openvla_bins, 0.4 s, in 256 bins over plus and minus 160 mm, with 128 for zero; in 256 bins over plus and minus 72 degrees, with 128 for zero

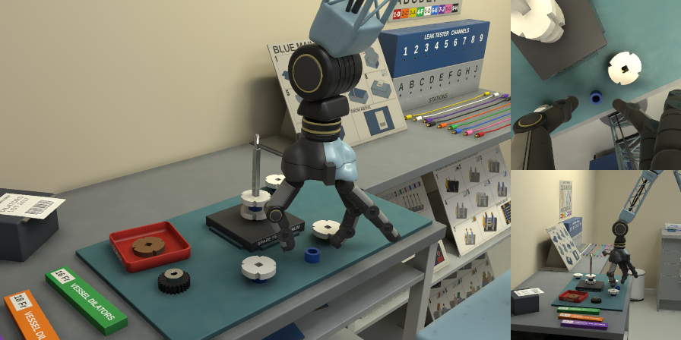R 95 110 924, -2 93 38, 99 -4 17, 60, tips 0 -43 176, 30 122 159, 0 40 178, -30 124 157. Camera 505, 2 -92 -38

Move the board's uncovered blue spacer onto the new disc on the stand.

129 139 133 128 128 128 83 128 133 128 128 127 129 128 123 128 128 128 128
